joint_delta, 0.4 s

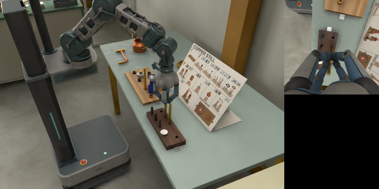R joints 92 -41 41 87 0 53 -9, 338 -514 858, 0 0 -100, 74 -67 0, 5, tips 0 -11 157, 11 0 157, 0 12 158, -13 0 157. Torso joints 578. Base. Camera -124 -1236 1534, 34 72 -60, 89 -46 -4

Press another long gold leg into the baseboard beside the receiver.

R477473415551500534555495t500523485i468500475m500464473r534500475
